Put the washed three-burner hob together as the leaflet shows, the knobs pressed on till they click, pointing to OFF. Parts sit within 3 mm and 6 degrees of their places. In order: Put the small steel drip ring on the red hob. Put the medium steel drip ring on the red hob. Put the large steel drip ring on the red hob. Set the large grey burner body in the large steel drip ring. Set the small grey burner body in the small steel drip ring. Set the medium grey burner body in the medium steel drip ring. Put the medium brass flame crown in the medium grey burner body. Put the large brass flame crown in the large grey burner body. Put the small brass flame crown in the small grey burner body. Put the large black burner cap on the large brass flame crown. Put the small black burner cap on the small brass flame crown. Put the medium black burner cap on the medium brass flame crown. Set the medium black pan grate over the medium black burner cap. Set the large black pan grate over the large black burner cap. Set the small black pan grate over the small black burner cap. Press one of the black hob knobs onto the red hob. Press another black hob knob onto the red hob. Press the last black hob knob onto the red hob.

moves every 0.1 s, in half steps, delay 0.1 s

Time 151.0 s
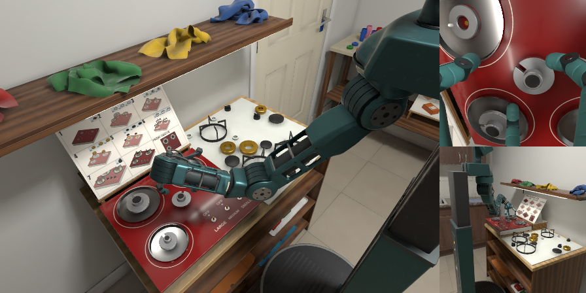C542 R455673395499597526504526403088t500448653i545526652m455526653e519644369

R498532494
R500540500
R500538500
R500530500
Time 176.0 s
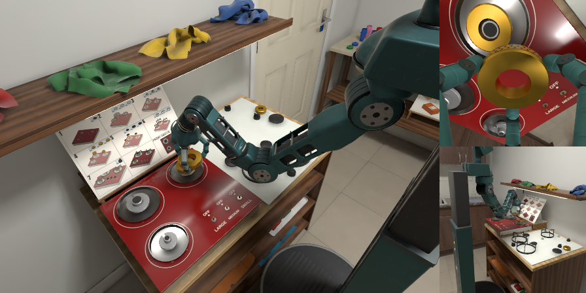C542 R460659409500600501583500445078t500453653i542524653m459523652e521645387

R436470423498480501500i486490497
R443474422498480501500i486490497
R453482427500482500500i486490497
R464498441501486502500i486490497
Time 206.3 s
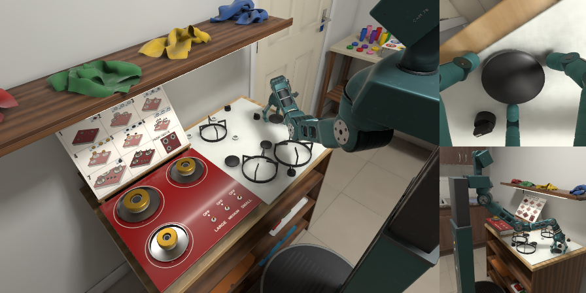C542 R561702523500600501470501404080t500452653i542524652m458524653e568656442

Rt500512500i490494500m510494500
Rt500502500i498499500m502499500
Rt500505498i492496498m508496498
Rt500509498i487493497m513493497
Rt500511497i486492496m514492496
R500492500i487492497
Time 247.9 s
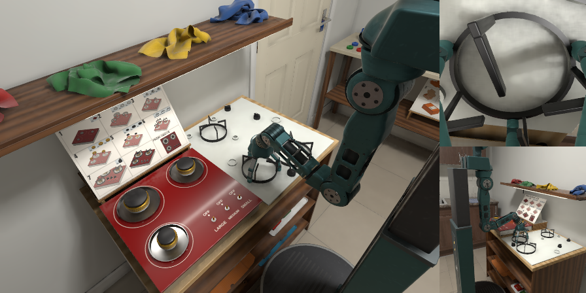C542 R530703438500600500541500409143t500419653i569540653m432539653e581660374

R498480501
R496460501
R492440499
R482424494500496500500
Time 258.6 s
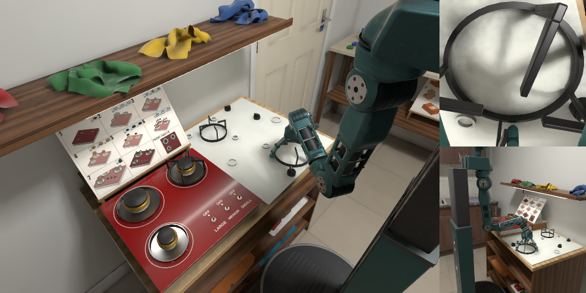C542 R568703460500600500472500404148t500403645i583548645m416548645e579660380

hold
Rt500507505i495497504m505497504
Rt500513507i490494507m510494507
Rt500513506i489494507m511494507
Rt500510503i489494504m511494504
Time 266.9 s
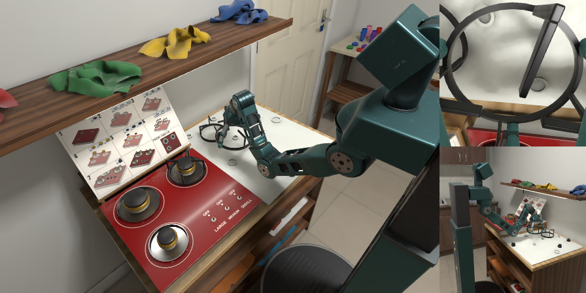C542 R501682468491599506530508405148t500413650i576544650m425543651e535680421

R422446450509480508500i484482506m515484505
R421450449508480506500i484482506m515483505
R420454447505480506500i484482506m514484506
R420458444504480505500t500519505i484482506m514484506
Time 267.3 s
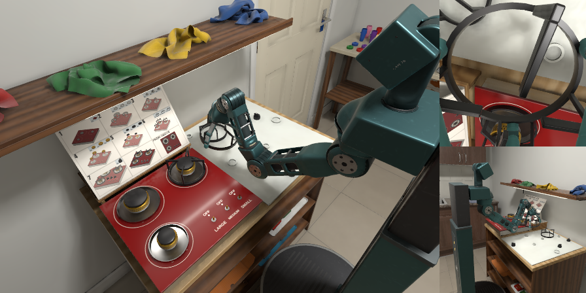C542 R485671458485598510542516411148t500413650i576544650m425543650e525674416

R420462441504478502500i484482506m514484506
R419466437503478500500t500520505i484482506m514483505
R418470436503478497500i484482506m514483505
R419476434502476496500i484482506m514483505
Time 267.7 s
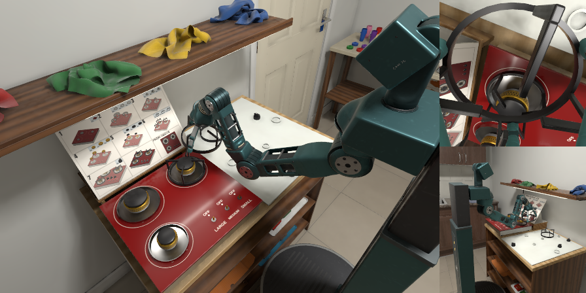C542 R466664444483598510557518420148t500413650i576544650m425543651e515667409

R421482430502476493500i484482506m514484505
R423486429501476492500i484482506m514484506
R425490425502476490500i484482506m514484506
R426492424502476490500i484482506m514483506
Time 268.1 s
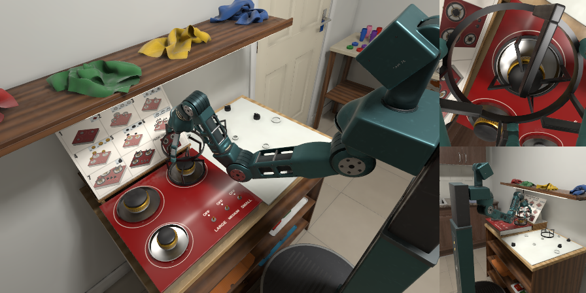C542 R450661430488599508571514431148t500413650i576544650m425543651e506659400

R428496419501474489500i485482506m514483505
R431500420500474490500i485482506m514483505
R432504418498472491500i485482506m514483505
R437512417498472491500i485482506m514483505
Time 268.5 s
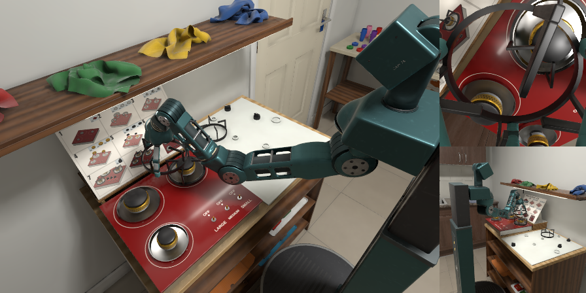C542 R437661415494600507582509444148t500413650i576544650m425543651e500651390

R441520416497472490500i485482506m514483505
R447532417495474491500i485482506m513484505
R450546422493476495500i485482506m513483506
R458558434494480499500i485482506m513483506
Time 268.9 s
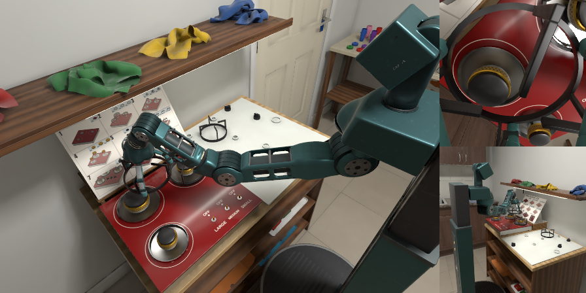C542 R424668396501600504593500463148t500413650i576544650m425543650e497643382

R465560451494484502500i485482506m513483506
R476556471495488504500i485482506m513483505
R484548484i485482506m513483505
R495532494i485482506m513483505
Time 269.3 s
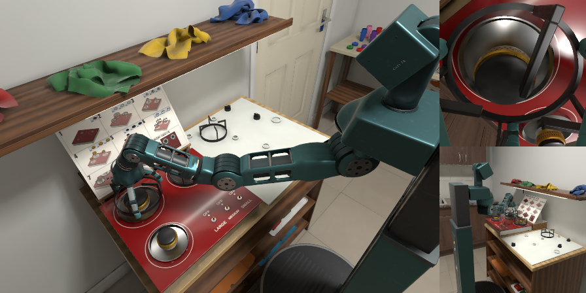C542 R418679388500600501596500471148t500413650i576544650m425543651e497645379

R499512498498500501500i485482506m513483505
Ri485482506m513483505
Ri485482506m513483505
Ri485482506m513483505
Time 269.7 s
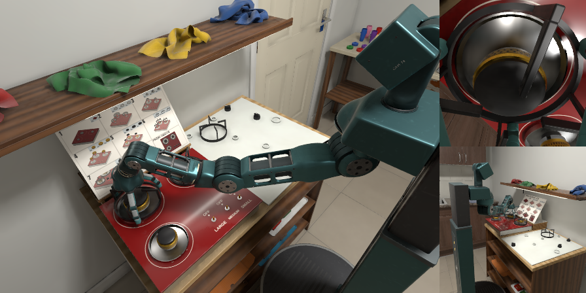C542 R417682388499600500596501471148t500413650i576544650m425543650e497646379

Ri485482506m513483505
R500498500i485482506m513483505
R500500497i485482506m513483505
R498502494501502502500i485482506m513483505
R498504494i485482506m513483505
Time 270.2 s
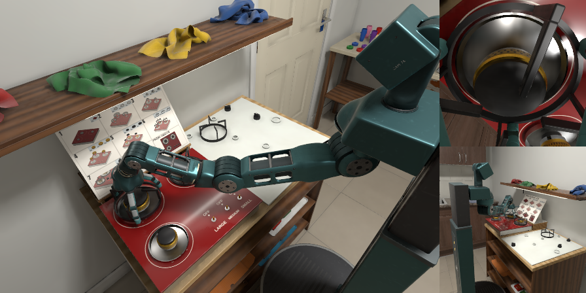C542 R417683387499600501596501471148t500413650i576544650m425543650e497646379

R499504498i485482506m513483505
R501504502i485482506m513483505
R501506502i485482506m513483505
R501508502i485482506m513483506
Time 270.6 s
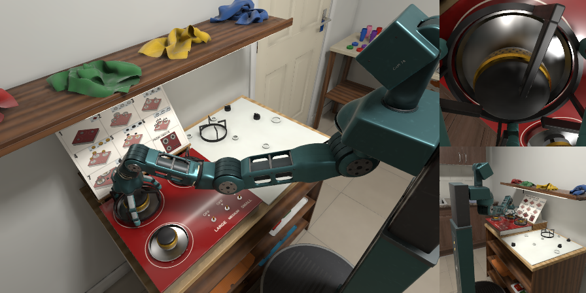C542 R417685387499600501596501471148t500413650i576544650m425543650e498646379

R500510500i485482506m513483506
R500510500i485482506m513483505
R502508499i485482506m513483505
R503506500i485482506m513483505
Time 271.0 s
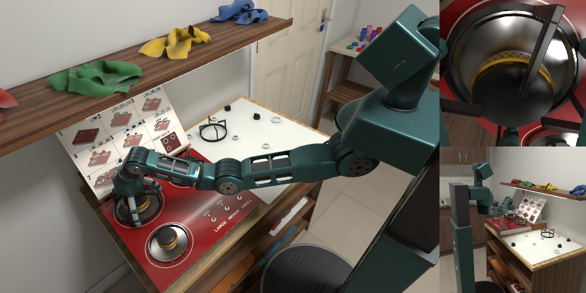C542 R417687387499600501596501471148t500413650i576544650m425543650e498648379

Ri485482506m513483505
Ri485482506m513483505
R500498500i485482506m513483505
Ri485482506m513483505
R500500500t500513504i490490505m509491504
Rt500503501i498497501m502498501
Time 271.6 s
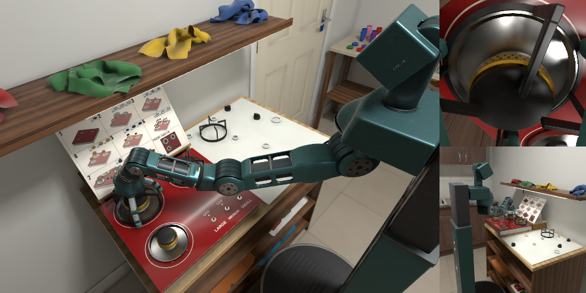C542 R417688387499600501596501471148t500412650i577545649m425544650e498648379

Rt500499500i501500500m499500500
Rt500499500i501501499m499501500
Rt500499500i501501499m498501501
Rt500498499i502501498m498501500
R500500500t500493496i506504495m494503496
Rt500493495i508505494m494504495
Rt500495497i506503496m495503496
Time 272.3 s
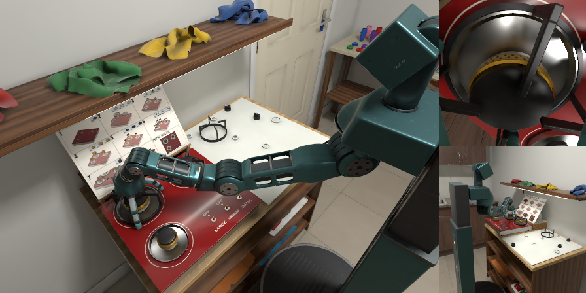C542 R417688387499600501596501471148t500405647i583548645m419547648e498648379

Rt500499499i502501499m498501498
Ri499499501
Ri497498502
hold
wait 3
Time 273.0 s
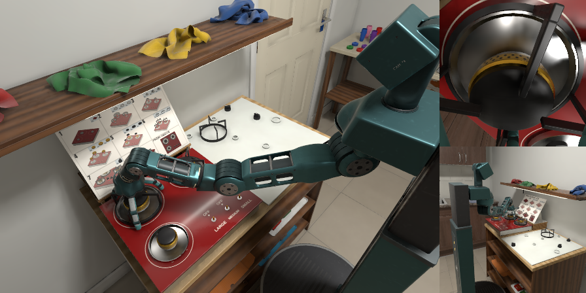C542 R417688387499600501596501471148t500404646i583548645m417548646e498648379

R501488502
R503476500
R500460500501500502500
R502452499
R500442500
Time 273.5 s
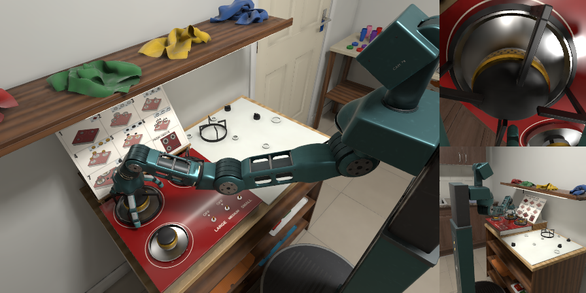C542 R417682387498600501596502471148t500404646i583548645m417548646e497645378

R502442499
R500450500
R500464500
R501480502
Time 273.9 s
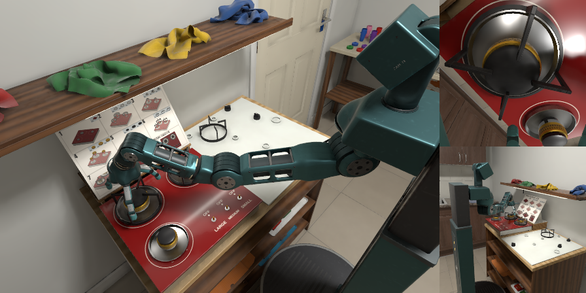C542 R417670387498600501596502471148t500404646i583548645m417548646e496639378

hold
R500498500
hold
R500498500t500502502i499499501m503498502
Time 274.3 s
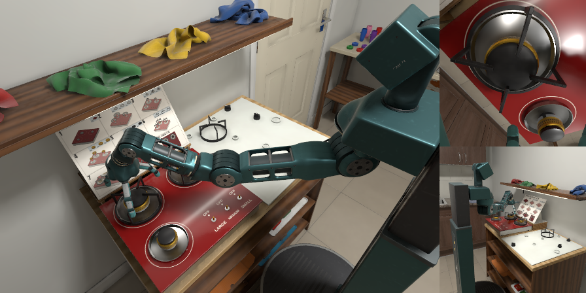C542 R417669387498600501596502471148t500404646i583548645m417548646e496638378

R499492508498504504500t500508505i494497505m508496506
R498482520499508508500t500512507i491495507m511494507
R496472532499514511500t500511505i490494506
R496464542499518514500t500501500i497498501m504498501
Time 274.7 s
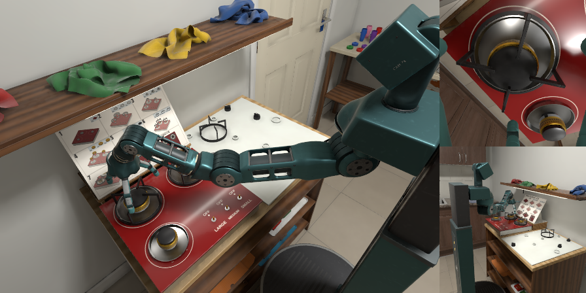C542 R416665392492600501593507464148t500416652i574543652m427542652e496639380

R499456552501524517500t500505501i491495503m510494503
R508454563504530517500t500498500i498499501m501499501
R521460563506532516500t500501501m500500501
R531468560509534514500i497498501m502499500
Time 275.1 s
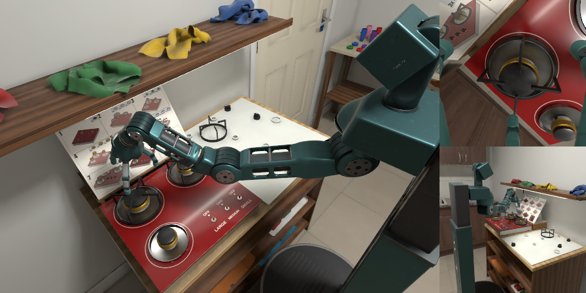C542 R419656404481598506582520446148t500416652i571541653m429541653e497642384

R545478551510536509500t500502500i501500500m499501499
R553486545511536507500
R560496547509536505500
R563500554508538504500
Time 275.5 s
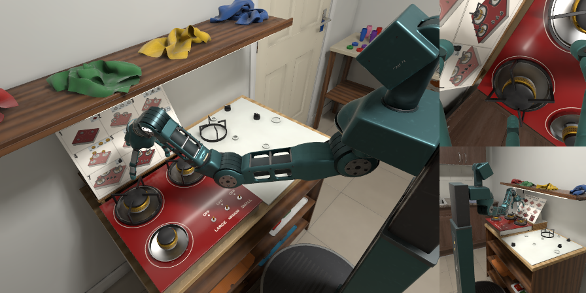C542 R428654413478596517566528430148t500417652i571541653m429541653e499650385

R566506567504538502500
R567510577506538501500
R566516586504536499500
R564516587503534497500
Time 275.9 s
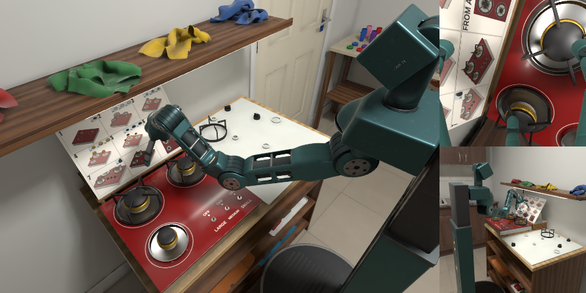C542 R443656431483595526543531415148t500417652i572541653m429541652e502656390

R563516591502530496500
R563518591503528495500
R563520591503526495500
R563518591503526495500
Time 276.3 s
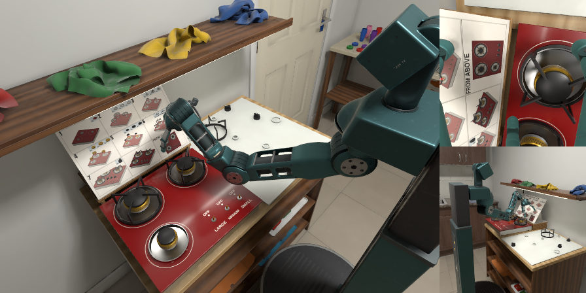C542 R457660450492595530526532409148t500417652i572541653m429541652e507660400

R563518591502524493500
R564520590501522492500
R564520590501522492500
R564520590499520493500
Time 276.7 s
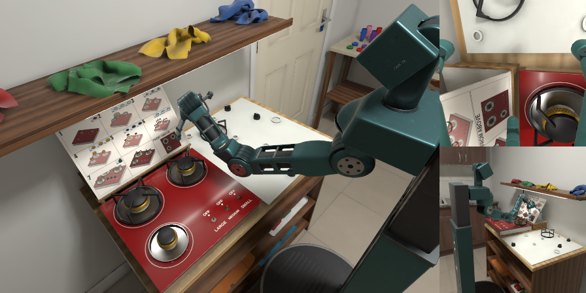C542 R470664469502595531512531406148t500417652i572541653m429541652e512661410

R561522589496516493500
R558522592494514492500
R549524597489508493500
R536528597485500494500
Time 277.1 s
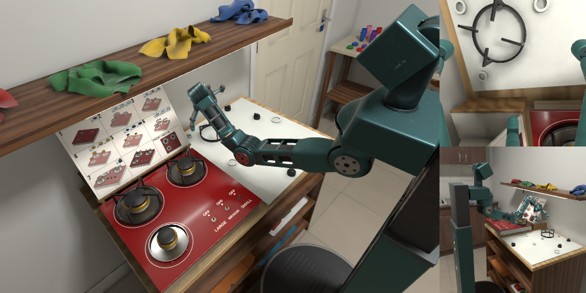C542 R480668485509596526506526404148t500417652i572541653m429541652e518658422

R512532586477490501500
R489532569472484507500
R484536550473486512500
R488542536477490514500
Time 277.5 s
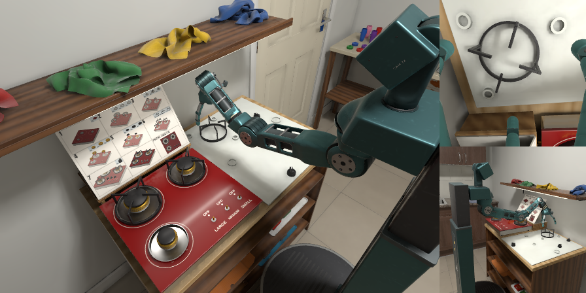C542 R481675500505599509513508401148t500417652i572541653m429541652e522646434

R495546525483496511500
R498540517491500508500
R499524508
R498510501500500503500
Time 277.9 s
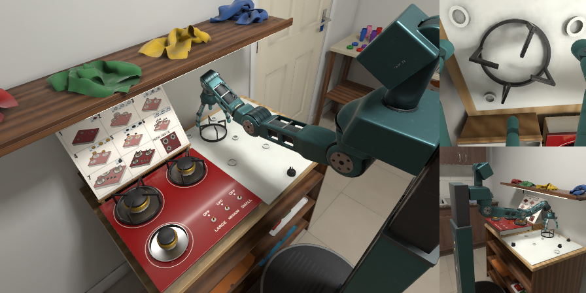C542 R480683504500600501514501401148t500417652i572541653m429541652e525642438

hold
hold
R498500494500508500500
R498508488499514498500
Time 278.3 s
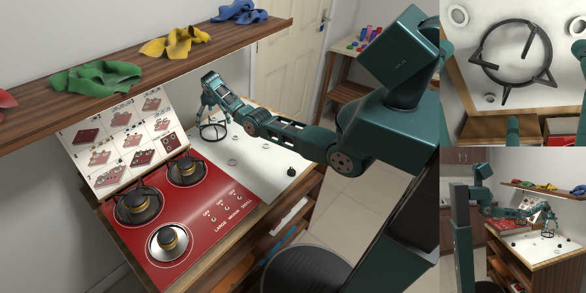C542 R480684503499600501513501401148t500417652i572541653m429541652e525643438

R497526490
R498544494500504497500
R499554498
R500556500
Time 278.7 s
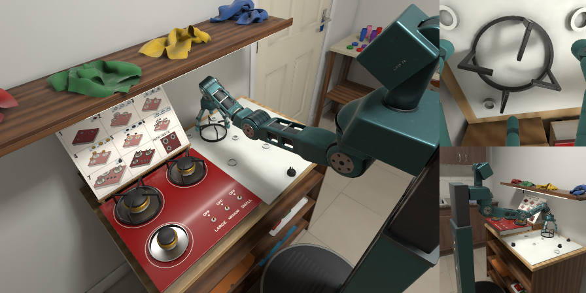C542 R480691502501600500508500400148t500417652i572541653m429541652e525646436

R501552502
R501546502
R498534501
R498522501
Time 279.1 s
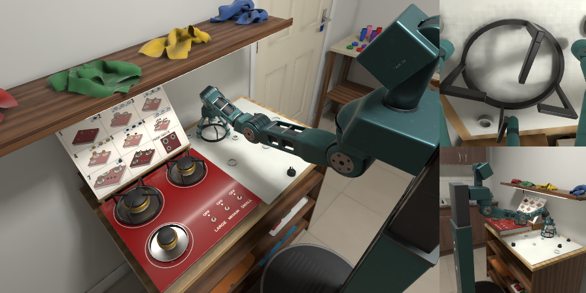C542 R480701502501600500508500400148t500417652i572541653m429541652e525649436

R500514500
R500508500
hold
hold
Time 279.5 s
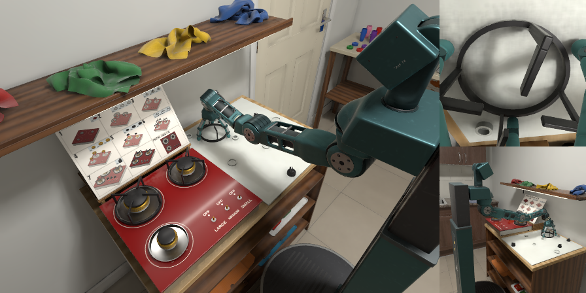C542 R480703502500600500508500400147t500418652i571541653m429541652e525649436

Rt500503500i498499500m502499500
Rt500509500i493496500m507496500
Rt500512500i490494500m510494500
Rt500510500i491495500m510494500
Rt500504501i502501500m510494500
Rt500499501i495497501m505497501
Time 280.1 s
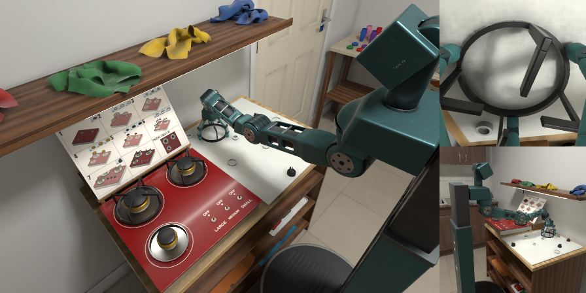C542 R480703502500600500508500400132t500426652i566538652m437537652e525649436

Rt500506503i485491503m513493503
Rt500515503i474485503m520488503
R500498500t500517502i475485502m523487502
R500486500500502500500i476485502
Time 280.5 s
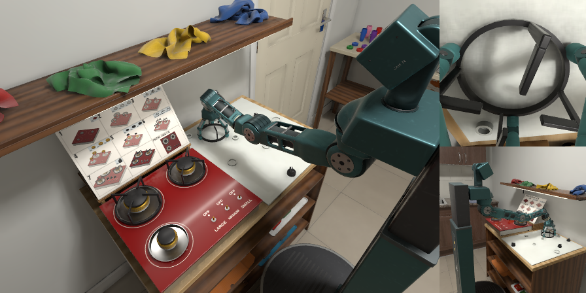C542 R480703502500600501508501400129t500426653i564537653m438536653e525649436

R502470499502504499500t500516502i476485502
R504448492506508498500i476485502
R505434481509510498500i476485502
R502422462513510500500i476485502
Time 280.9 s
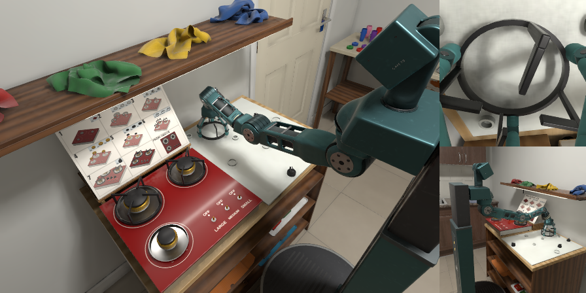C542 R480696501501600503504503400129t500426653i564537653m438536653e524651434

R498418444514508501500i476484502
R493424425515500503500i476484502
R487432415515492503500i476484502m522487502
R479442409513488503500i477484502m522487502
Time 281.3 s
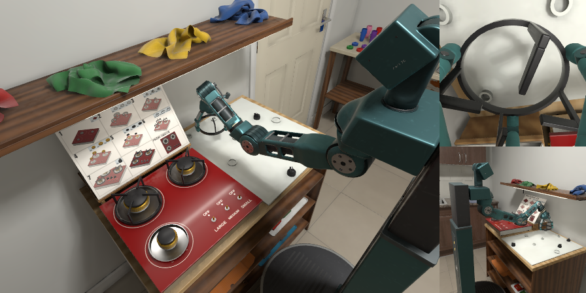C542 R479680490499599514501514401129t500426653i564537653m438536653e522661425

R474446410513484503500i477484502m522487502
R471448409510482502500i477483502m522487502
R469450409508480504500i477483502m521486502
R467450407507480502500i477483502m521486501
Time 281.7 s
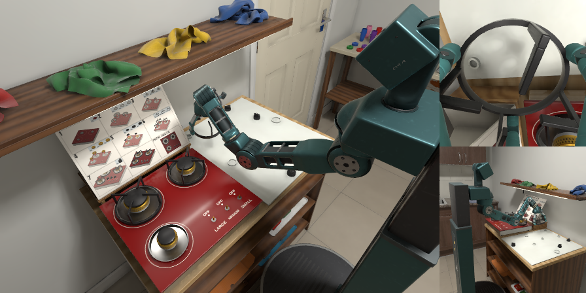C542 R474669471495597522511522403129t500426653i564537653m438536653e517665415

R467452407507478502500i477483502m521486501
R469454406505478503500i477483502m521486501
R469460406504476502500i477482502m521486501
R468466405501474502500i477482502m521486501
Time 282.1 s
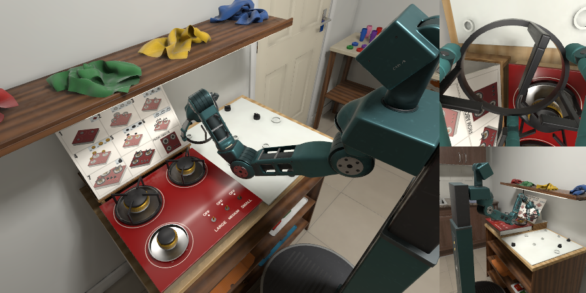C542 R466659450488596526528528408129t500426653i564537653m439535653e511664405

R468472405501474502500i477482502m521486501
R466480403500472500500t501516502i477482502m521486502
R467486400499470498500t501516502i477482502m521486502
R468490399497470500500t501516502i477481502m521486501
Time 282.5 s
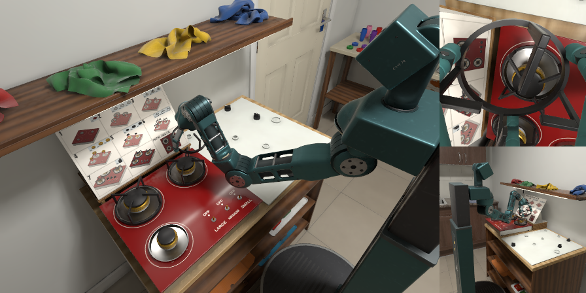C542 R459655430483596523545528416129t500426653i564537653m438536653e506663394

R469492401497470500500t501516502i478481502m521486501
R472496401496468498500t501516502i478481502m521486501
R473500398496468495500t501516502i478481502m521486501
R475502398496468495500t501516502i478481502m521485501
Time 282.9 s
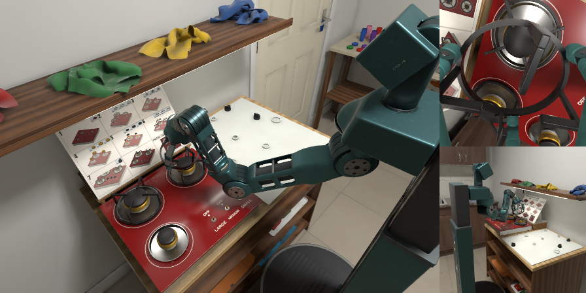C542 R453654409480597517563526427129t500426653i564537653m439535653e504663383

R477504397496468495500t501516502i478480502m521485501
R481508399496468495500t501516502i478480502m521485501
R485512398495468494500t501516502i478480502m521485501
R490518397494468492500t501516502i478480502m520485502
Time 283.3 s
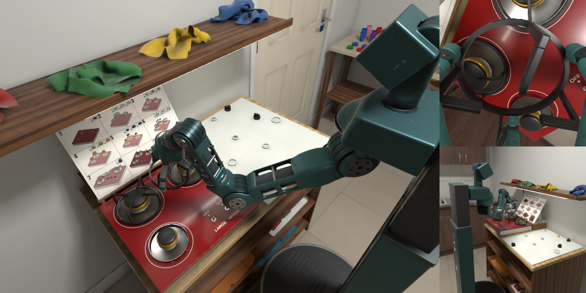C542 R449656390481597511578522441129t500426653i564537653m439535653e504663372

R492524400495470491500t501516502i478480502m520485502
R496532402495472491500t501516502i478480502m520485502
R499540405497474490500t501516502i478479502m520485501
R502552412497476487500t501516502i478479502m520485501
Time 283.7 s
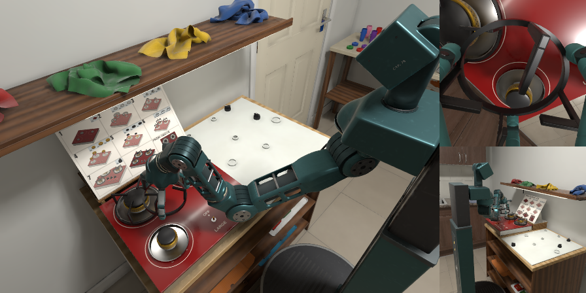C542 R448662369485599505590515458129t500426653i564537653m439535653e506665363

R506562420496480485500t501516502i478479502m520485501
R507566437496486485500t501516502i478479502m520485502
R507564455497490487500t501516502i478479502m519485502
R505554475498494491500t501517502i478479502m519485502
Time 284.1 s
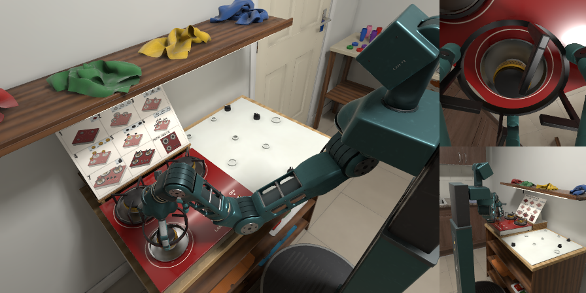C542 R449677353497600501596504471129t500426653i564537653m438536653e510670357

R503540487499498496500t501517502i478479502m519485502
R502520496t501517502i478479502m519485502
R502506499t501517502i478479502m519485502
Rt501517502i478478502m519485502
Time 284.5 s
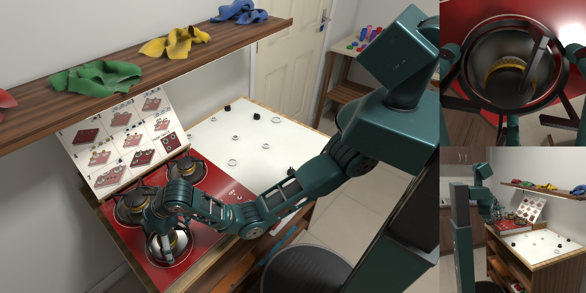C542 R450683351499600501596501472129t500426653i564537653m438536653e512673357

Rt501517502i478478502m519485502
Rt501517502i478478502m519485502
Rt501517502i478478502m518485502
Rt501517502i478478502m518485502
R500496503t501517502i478478502m518485502
Rt501517502i478478502m518486502
Rt501517502i478478502m518486502
Rt501517502i478478502m518486502
